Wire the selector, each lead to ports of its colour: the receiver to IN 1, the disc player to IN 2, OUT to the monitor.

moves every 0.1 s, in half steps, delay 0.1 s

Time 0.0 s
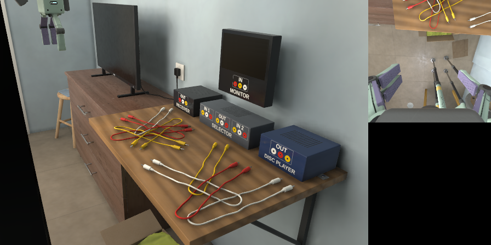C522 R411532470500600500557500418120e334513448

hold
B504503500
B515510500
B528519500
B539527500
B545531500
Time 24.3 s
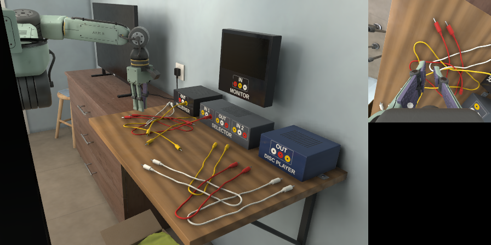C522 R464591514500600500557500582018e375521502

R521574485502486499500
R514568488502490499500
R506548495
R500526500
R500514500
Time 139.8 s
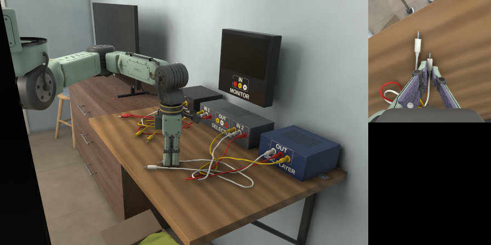C522 R495607445500600500488500599011e432547509

R500494500
R500480500500488500500
R500460500500468500500
R502446504500446500500e501468497
R504444507499426503500e497460499
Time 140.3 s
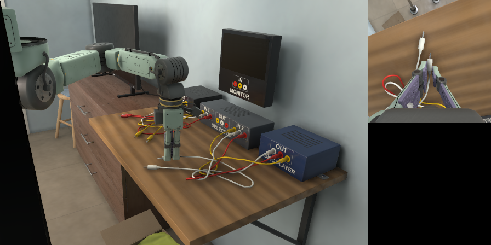C522 R495601445500600500473500596011e432545509

R508446516499412503500e493460499
R515452526498408501500e488462499
R523462536498408501500e487464497
R528474542498410501500e487474500
R529488548498410501500e488482499
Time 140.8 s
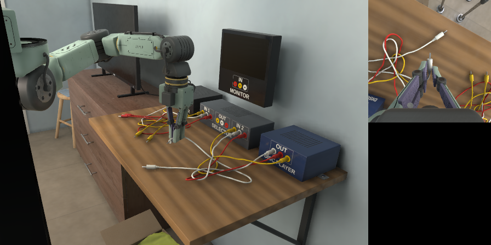C522 R499589451499600498413500549011e429535509

R530496550500408500500e488480499
R531500552500408500500e490482498
R530502550500410500500e493488499
R531504552500408500500e491486500
R532504549499410498500e496484497
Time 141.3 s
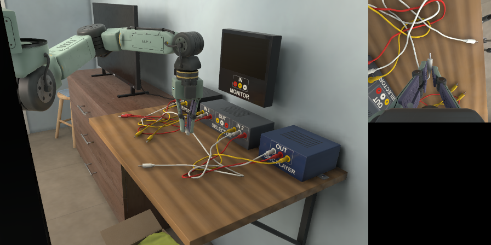C522 R507588464500600497405499469011e427531509

R532502549499410498500
R531502552499410498500
R531504552501410497500e503486496
R530504550502410499500e506482495
R532504549501408497500e512486494
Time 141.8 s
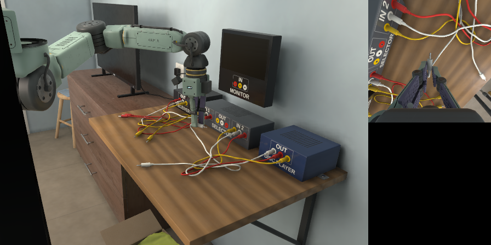C522 R515589477504600498457500410011e427528508

R532506549501410497500e511488495
R532510549501410497500e515492495
R534516548501408497500e521496494
R530524541502424499500e521498494
R527532531502448499500
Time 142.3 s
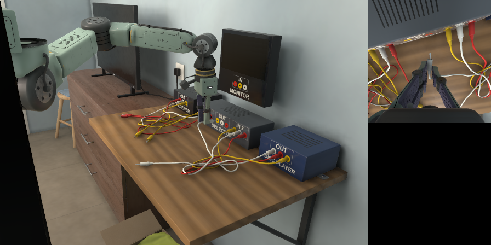C522 R522591489505600501529500404011e431526507

R520530517502472499500
R511520508
R505508504
hold
hold
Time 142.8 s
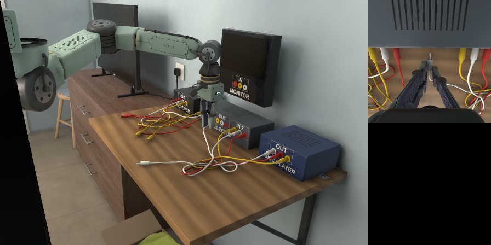C522 R527597493505600503552500415011e435528506

hold
hold
hold
hold
hold
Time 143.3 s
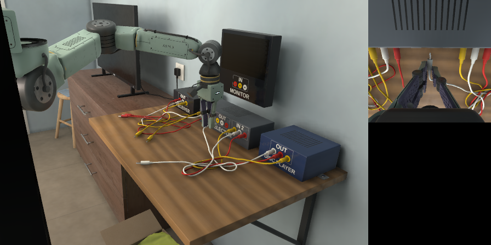C522 R527597494505600503552500415011e435528506

R505500502500496500500
R509500504500494500500
R512500505500494500500
R511500508
R511500508
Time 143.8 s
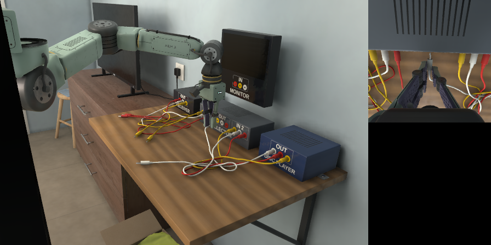C522 R529597494505600503555500417011e436528506

R511500508
R513500507
R513500509
R517500511501500497500
R517500511
